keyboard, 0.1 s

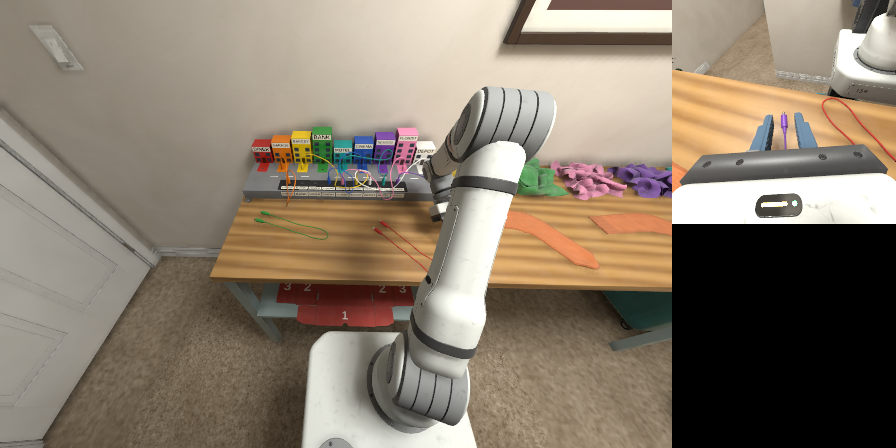R 367 530 389, 27 54 -79, -95 1 -32, 30. Base. Camera 578, 0 76 65, 100 0 0

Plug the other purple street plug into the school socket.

> d1 f6 s3
